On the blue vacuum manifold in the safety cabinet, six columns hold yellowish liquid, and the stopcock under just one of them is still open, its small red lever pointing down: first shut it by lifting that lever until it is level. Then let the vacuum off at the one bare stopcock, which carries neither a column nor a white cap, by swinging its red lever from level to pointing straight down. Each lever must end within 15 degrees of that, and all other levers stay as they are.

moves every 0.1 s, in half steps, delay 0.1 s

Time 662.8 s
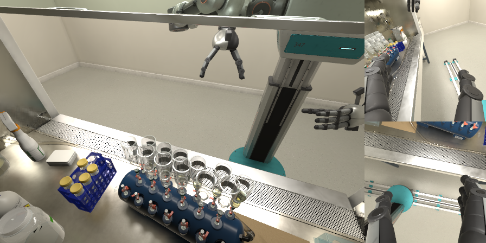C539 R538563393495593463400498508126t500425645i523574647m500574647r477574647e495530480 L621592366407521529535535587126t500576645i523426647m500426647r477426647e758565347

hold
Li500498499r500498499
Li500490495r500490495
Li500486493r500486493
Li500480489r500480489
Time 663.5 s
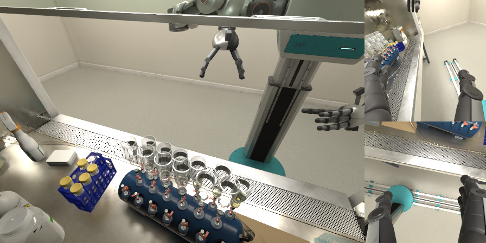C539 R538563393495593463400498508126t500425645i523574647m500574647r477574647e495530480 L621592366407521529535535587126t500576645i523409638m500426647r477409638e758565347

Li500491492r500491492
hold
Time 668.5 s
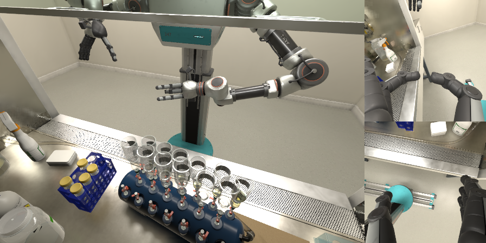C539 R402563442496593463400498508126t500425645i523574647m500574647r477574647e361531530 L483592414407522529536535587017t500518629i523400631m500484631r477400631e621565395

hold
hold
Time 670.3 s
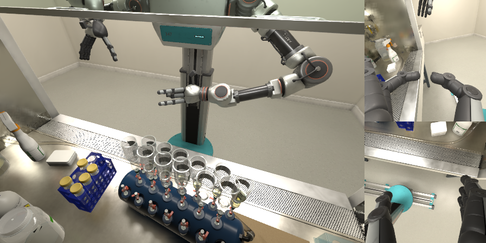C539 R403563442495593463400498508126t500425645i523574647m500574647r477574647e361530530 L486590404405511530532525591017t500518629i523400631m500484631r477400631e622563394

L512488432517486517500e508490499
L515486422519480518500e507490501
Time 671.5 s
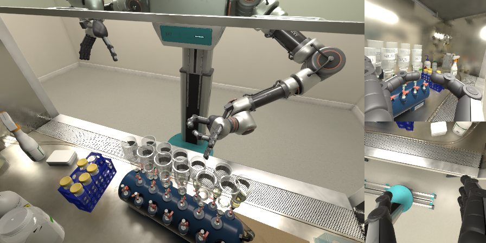C539 R403563442495593463400498508126t500425645i523574647m500574647r477574647e361531530 L512590338415478452452498588017t500518629i523400631m500483631r477400631e628555393

L581538424510450491500e507490501
L579540436510454491500e506492499
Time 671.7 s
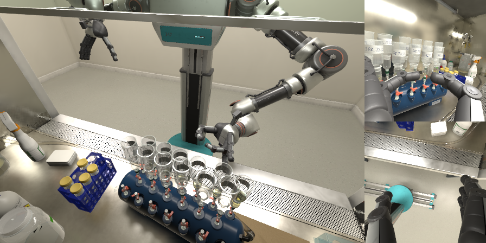C539 R403563442495593463400498508126t500425645i523574647m500574647r477574647e361530530 L521594328425483436436497577017t500518629i523400631m500483631r477400631e629553393

L573538449512458489500e504492498
L566536461510464488500e503492500
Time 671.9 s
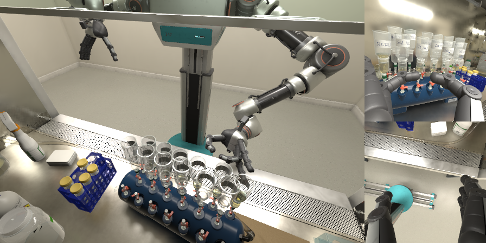C539 R403563442495593463400498508126t500425645i523574647m500574647r477574647e361531530 L530599321436488424424497565017t500518629i523400631m500483631r477400631e629552393

L556532471510470488500e503494500
L546526479510476491500e503496500
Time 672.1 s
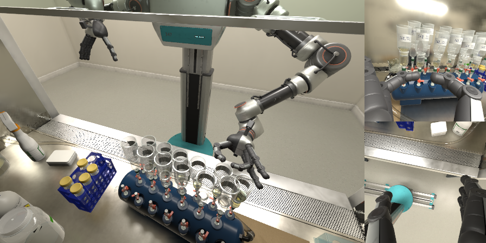C539 R403563442495593463400498508126t500425645i523574647m500574647r477574647e361530530 L537603317446493416416498555017t500518629i523400631m500483631r477400631e629552393

L534518487508482494500e503496500
L522512492504488495500
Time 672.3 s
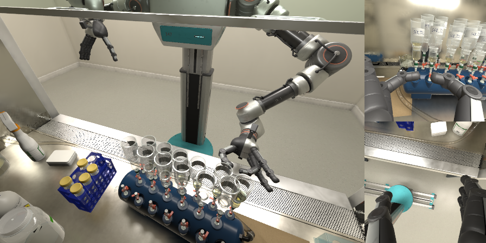C539 R403563442495593463400498508126t500425645i523574647m500574647r477574647e361530530 L542605315453498412412499547017t500518629i523400631m500483631r477400631e630551393

L511506496503494497500
hold
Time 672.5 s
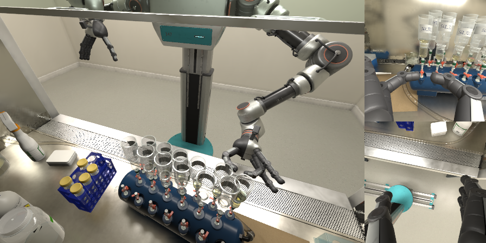C539 R403563442495593463400498508126t500425645i523574647m500574647r477574647e361530530 L544606314456500410410500544017t500518629i523400631m500483631r477400631e630551393

L500500500
hold
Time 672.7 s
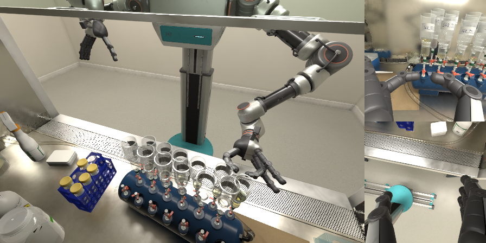C539 R403563442495593463400498508126t500425645i523574647m500574647r477574647e361530530 L544607314456500410410500544017t500518629i523400631m500483631r477400631e630551393

hold
L491514477498500499500
L479530454
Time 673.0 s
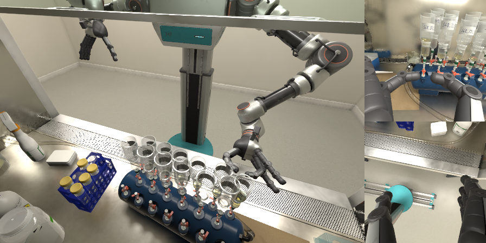C539 R403563442495593463400498508126t500425645i523574647m500574647r477574647e361530530 L544608312456500410410500544017t500518629i523400631m500483631r477400631e628552392

L475536446500500497500
L475534448
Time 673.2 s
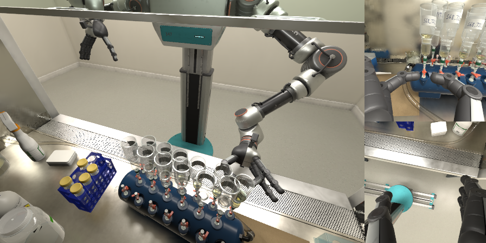C539 R403563442495593463400498508126t500425645i523574647m500574647r477574647e361530530 L541612306456500410410501544017t500518629i523400631m500483631r477400631e623556390

L479528457
L484522466498500499500
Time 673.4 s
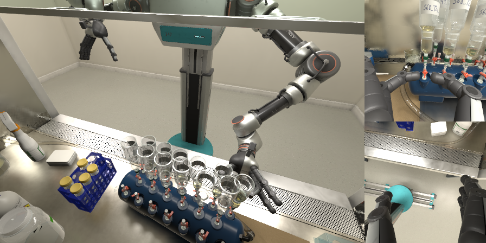C539 R403563442495593463400498508126t500425645i523574647m500574647r477574647e361530530 L538615301456500410410502544017t500518629i523400631m500483631r477400631e619559388

L488520474e467512486
L488518480
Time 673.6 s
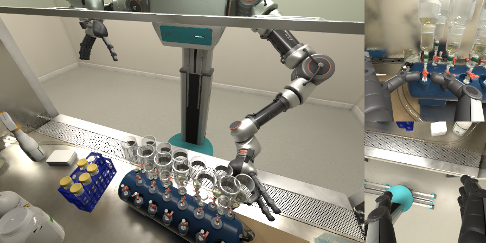C539 R403563442495593463400498508126t500425645i523574647m500574647r477574647e361530530 L537617298456499410410502544017t500518629i523400631m500483631r477400631e615560387

L490512484
L492506488
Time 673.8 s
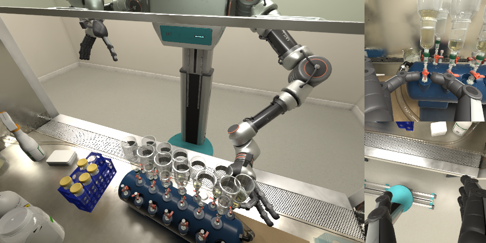C539 R403563442495593463400498508126t500425645i523574647m500574647r477574647e361530530 L536619296456499410410502544017t500518629i523400631m500483631r477400631e613561386

L496500492
L498500496
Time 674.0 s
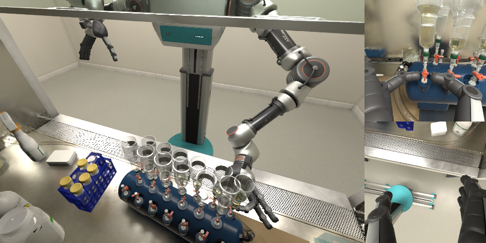C539 R403563442495593463400498508126t500425645i523574647m500574647r477574647e361530530 L535619295456499410410502544017t500518629i523400631m500483631r477400631e612562386

L500500497
hold
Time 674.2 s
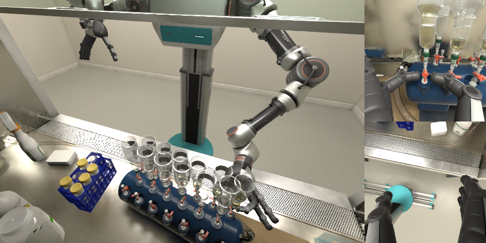C539 R403563442495593463400498508126t500425645i523574647m500574647r477574647e361530530 L535619295456499410410502544017t500518629i523400631m500483631r477400631e612562386

hold
hold
Lt500495500i500498498m500505500r500498498
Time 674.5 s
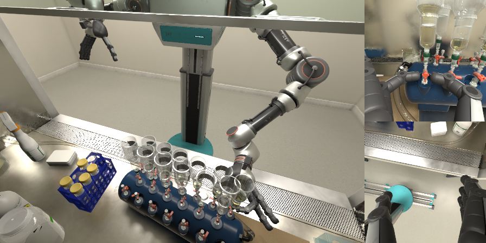C539 R403563442495593463400498508126t500425645i523574647m500574647r477574647e361530530 L535619295456500410410502544017t500518629i523400631m500484631r477400631e612562386

L500500503502498501500
Lt500495500m500505500
Lt500496500i500497497m500505500r500497497
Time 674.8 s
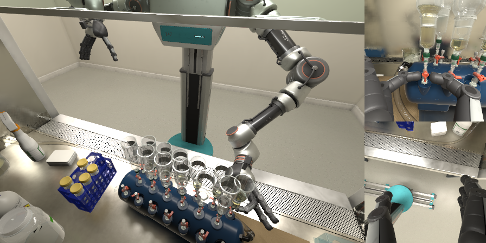C539 R403563442495593463400498508126t500425645i523574647m500574647r477574647e361530530 L535619295457500410410502543010t500515629i523401632m500487631r477401632e612562386

Lt500497500m500505500
Lt500497500m500501500
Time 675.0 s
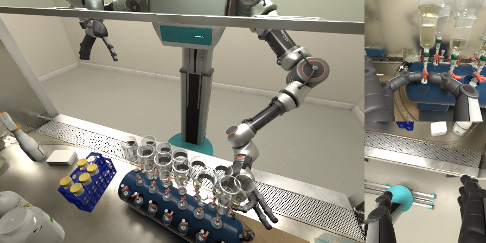C539 R403563442495593463400498508126t500425645i523574647m500574647r477574647e361530530 L535619295457500410410501543006t500513629i523401632m500489631r477401632e612562386

Lt500501499m500501499
Lt500498498i500498498m500506497r500498498
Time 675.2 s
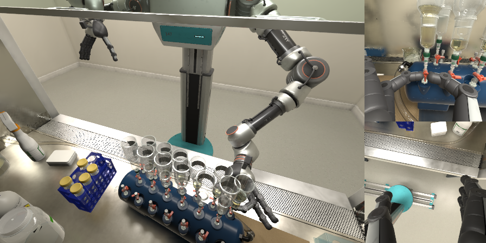C539 R403563442495593463400498508126t500425645i523574647m500574647r477574647e361530530 L535619295457500410410501543005t500512629i523401632m500489631r477401632e612562386

Lt500498498i500499499r500499499
Lm500506497
